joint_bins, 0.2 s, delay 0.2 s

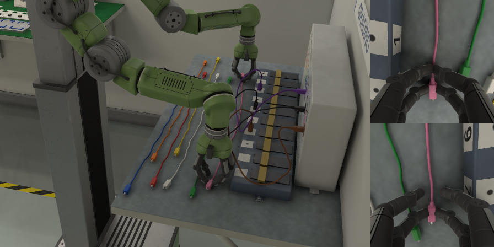R joints 5 -33 62 56 32 -103 34, 405 -227 16, 0 0 -100, 99 -12 0, 23, tips 18 -19 147, 18 20 147, -18 10 146, -18 -12 145. L joints 32 -8 35 65 35 -110 11, 410 407 16, 0 1 -100, -99 -12 0, 0, tips 18 5 146, 18 -5 145, -18 -10 146, -18 12 146. Torso joints 834. Base. Camera 536 -1161 816, -19 81 -55, 97 24 2

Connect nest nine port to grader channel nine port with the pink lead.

128 128 128 128 128 128 128 46 128 128 128 128 128 128 128 128 128 128 128 128 128 128 128 128 128 128 128 46 128 128 128 128 127 128 128 128 129 128 128 128 128 128 128 128
